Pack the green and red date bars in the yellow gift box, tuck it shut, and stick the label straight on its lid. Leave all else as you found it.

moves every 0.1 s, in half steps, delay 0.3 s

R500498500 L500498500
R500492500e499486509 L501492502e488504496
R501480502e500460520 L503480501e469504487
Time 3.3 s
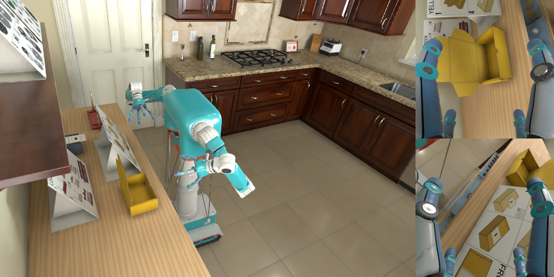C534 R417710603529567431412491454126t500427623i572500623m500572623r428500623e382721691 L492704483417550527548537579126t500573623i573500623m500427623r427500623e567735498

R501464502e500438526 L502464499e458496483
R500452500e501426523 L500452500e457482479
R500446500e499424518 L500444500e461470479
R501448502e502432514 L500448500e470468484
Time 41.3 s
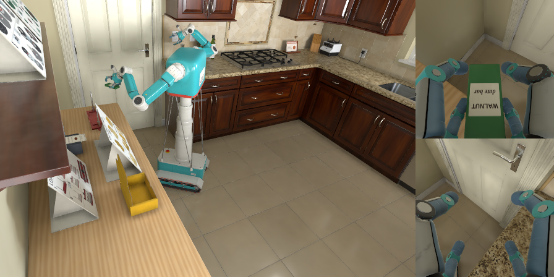C534 R422668924422559523560557556090t500449623i552500623m500552623r448500623e517685916 L332716737428561533490444582063t500537623i537500623m500460623r460500623e408720670

B474516616
B474518616
B475520614
B474521617
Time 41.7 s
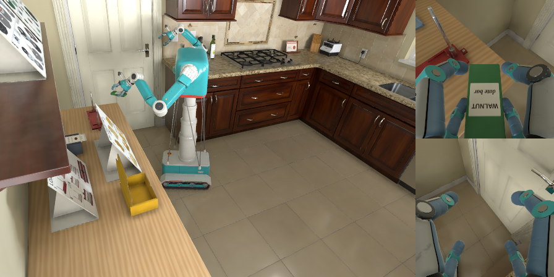C534 R397668908419559503544557569090t500449623i552500623m500552623r448500623e491685924 L356716704422561514470444577063t500537623i537500623m500460623r460500623e446720658

B473521616
B474523611
B474525609
B475526607
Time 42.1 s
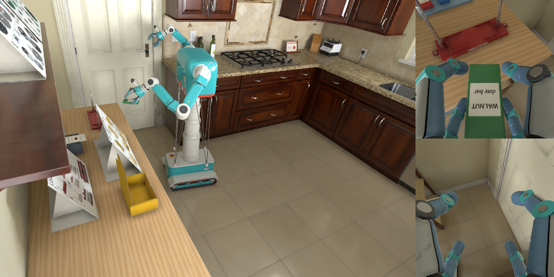C534 R376668887421559483526557578090t500449623i552500623m500552623r448500623e463685925 L386716679421561495452444568063t500537623i537500623m500460623r460500623e485720656

B475527605
B477529599
B479531594
R502498499 B481532591
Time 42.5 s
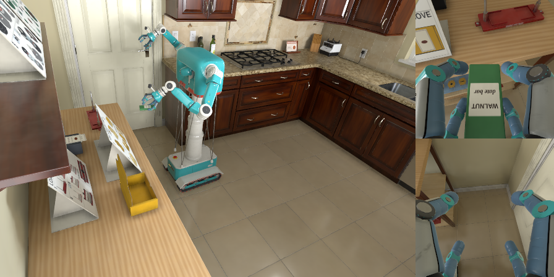C534 R362668863427559465508557582090t500449623i552500623m500552623r448500623e438685920 L419716663424561477438444555063t500537623i537500623m500460623r460500623e520720663

B484533588
B487534582
L498498500 B490535576
B493535571
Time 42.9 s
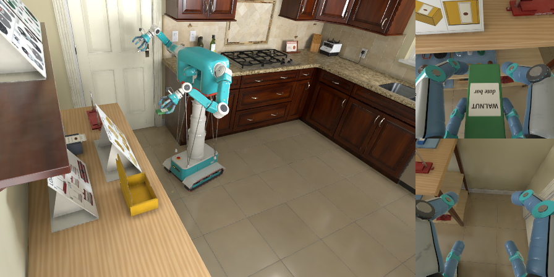C534 R356668844434559453493557582090t500449623i552500623m500552623r448500623e421685913 L448716657430561464429444543063t500537623i537500623m500460623r460500623e547720675

B495535565
R500498502 B497536556
R500498502500502500500 B498536547
R500498500 L498498500 B500537533
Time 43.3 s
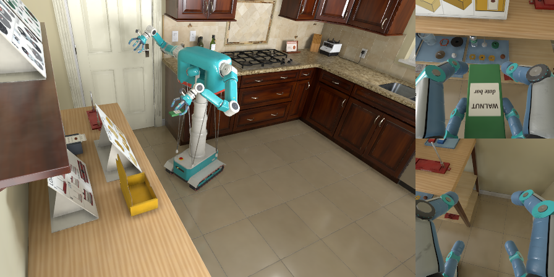C534 R354669828441559445483557580090t500449623i552500623m500552623r448500623e409685905 L468716654435561455424444534063t500537623i537500623m500460623r460500623e564720685

R500498504 B501538523
B505538512
B512539511
R500498496 L500500496 B521539505
